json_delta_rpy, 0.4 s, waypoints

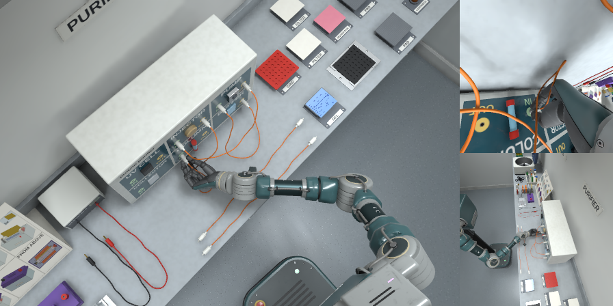R 659 2 68, 100 5 0, -3 63 -77, 6, tips 10 37 124, 20 53 125, 4 63 129, -10 40 66, -22 39 59. Base. Camera 292 161 1483, 20 -19 -96, -65 -76 1

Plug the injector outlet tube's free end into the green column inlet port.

{"arm": {"position": {"x": -0.4, "y": 1.1, "z": 1.1}, "rotation": {"roll": 0.0, "pitch": -0.1, "yaw": 0.0}, "grip": 0.00, "thumb": {"thumb_x": 5.9, "thumb_y": 5.6, "thumb_z": -1.0}, "index": {"index_x": 3.5, "index_y": 2.7, "index_z": 1.6}, "middle": {"middle_x": 0.7, "middle_y": -19.7, "middle_z": -9.6}, "ring": {"ring_x": 0.0, "ring_y": 0.0, "ring_z": 0.2}, "little": {"little_x": 0.2, "little_y": 0.0, "little_z": 0.0}}}
